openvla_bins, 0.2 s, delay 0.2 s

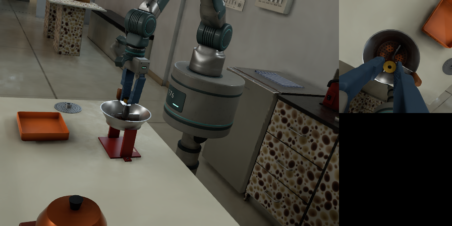R -144 -51 1166, -22 91 35, -65 -41 64, 28. Camera 580, 22 -91 -35

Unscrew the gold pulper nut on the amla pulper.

128 128 128 129 128 128 122
